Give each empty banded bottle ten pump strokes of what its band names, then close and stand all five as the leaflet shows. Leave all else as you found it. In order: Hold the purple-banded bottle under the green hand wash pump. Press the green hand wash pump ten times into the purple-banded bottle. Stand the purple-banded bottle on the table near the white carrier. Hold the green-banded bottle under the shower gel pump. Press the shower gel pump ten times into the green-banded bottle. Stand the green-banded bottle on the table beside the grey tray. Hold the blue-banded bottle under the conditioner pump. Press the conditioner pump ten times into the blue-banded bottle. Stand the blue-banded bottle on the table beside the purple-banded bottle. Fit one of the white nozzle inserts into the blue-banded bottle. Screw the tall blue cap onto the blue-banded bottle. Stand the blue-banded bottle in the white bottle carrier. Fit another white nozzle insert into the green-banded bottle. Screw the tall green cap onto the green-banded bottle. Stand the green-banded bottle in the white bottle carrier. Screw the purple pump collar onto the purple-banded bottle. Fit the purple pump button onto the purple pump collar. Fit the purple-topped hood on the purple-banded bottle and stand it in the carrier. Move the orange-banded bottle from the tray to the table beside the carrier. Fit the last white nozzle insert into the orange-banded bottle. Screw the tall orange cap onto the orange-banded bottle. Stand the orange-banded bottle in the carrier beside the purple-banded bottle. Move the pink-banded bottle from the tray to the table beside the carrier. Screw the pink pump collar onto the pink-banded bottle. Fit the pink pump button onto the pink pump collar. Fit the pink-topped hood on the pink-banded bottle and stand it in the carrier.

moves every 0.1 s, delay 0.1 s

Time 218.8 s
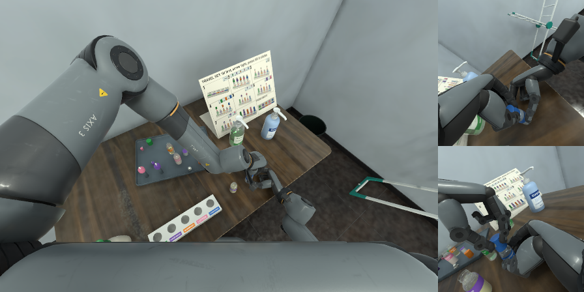C557 R534672319412540524527500596022t516525624i525563626m506563625r486543557e582611209 L534657319498600500413498450012t518472623i524447623m506440624r487460562e453543313 E500557

L497500501500551500500t502469488i499513494m500517492
L496500502500551500500t502467486i499516493m500519491r500499497
L497500503499551500500e507524497
L498500503499551500500
L498501504500551500500t502468487m500520490r500499499
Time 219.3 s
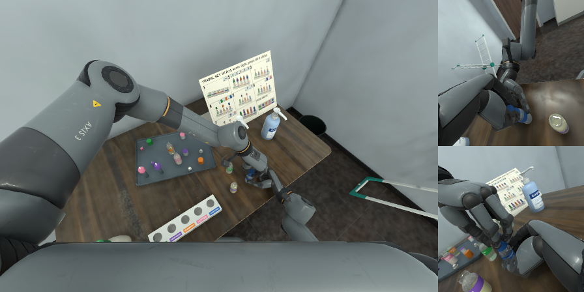C557 R534672319412541524527500596022t517525624i525563626m506563625r486543557e582611209 L533657318498600501409498542010t518471623i524448624m506440624r487459557e448555313 E500557

L499500504500547500500
L499500504500538500500
L500500504500526501500t501481494i499508497m500512495
L500500503t500498500i500501500m500501500
L500500502501503500500t500501500i500499500m500499500
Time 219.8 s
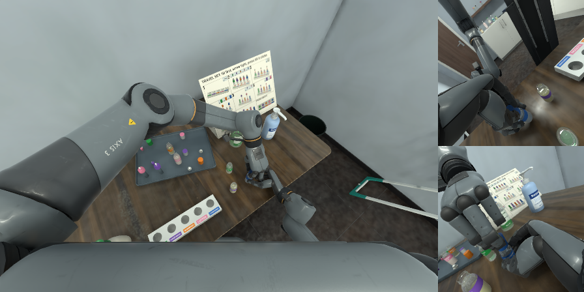C557 R534672319412540524527501596022t517525624i525564626m506563625r486543557e582611209 L532657319500600501464499593011t518471623i524448624m506440625r487458557e463562309 E500557

Lt500501499m500499499
Rt504540484i498475490m500479491 Lt500501499i500499499m500499499
Lt500502499i500499499m500498499
Lt499507501i501488500m500493500r500501504
Lt499508501i502481500m500489500r500501505
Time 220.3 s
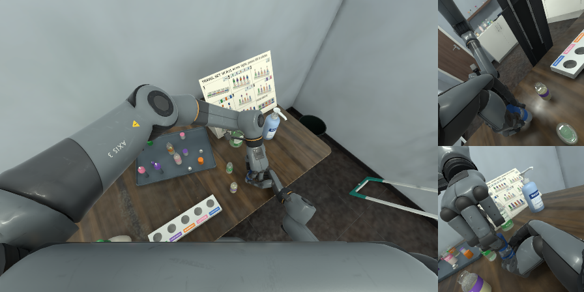C557 R535672319412540524527500596022t517525624i525563626m506563626r486543557e582611209 L532657319500600502467498594018t518474622i524444624m506436625r487458557e464562308 E500557

Lt499505501i502480499r500501505
Lt499500500i501491500m500496500r500501506
Li500500501m500501500
hold
L500500500500494500500i500503500m500501500r500500502
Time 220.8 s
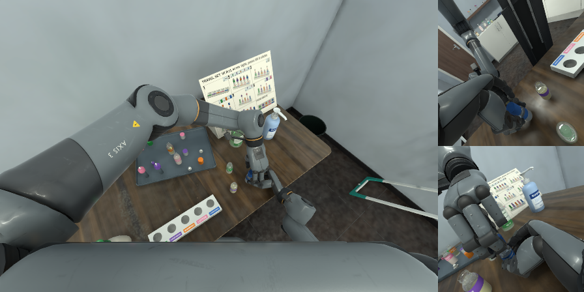C557 R534672319412540524527500596022t516525624i525563626m506562626r486543557e582611209 L532657320500600502466498594038t517480623i526424624m506426625r487460565e465562308 E500557

L500501500500480500500r500500501
L500501499500465500500i500501500
L500500499500453500500
L502500499500445500500
L503499499500442499500
